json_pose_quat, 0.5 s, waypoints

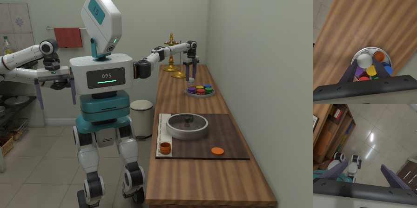R 300 -261 1024, 0 0 -100, 0 -100 0, 128. L -244 732 864, 0 0 -100, -27 96 0, 58. Base. Camera 1535 -285 1491, -86 35 -38, 38 92 -1
{"right": {"position": [0.300, -0.261, 1.024], "rotation": [0.001, -1.000, 0.001, -0.001], "gripper": 0.128}, "left": {"position": [-0.244, 0.732, 0.864], "rotation": [0.001, -0.137, 0.991, 0.001], "gripper": 0.058}, "base": [0.000, 0.000, 0.000]}

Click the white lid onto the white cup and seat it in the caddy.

{"right": {"position": [0.301, -0.261, 1.024]}, "left": {"position": [-0.238, 0.735, 0.839], "rotation": [-0.002, -0.137, 0.991, 0.000], "gripper": 0.048}}
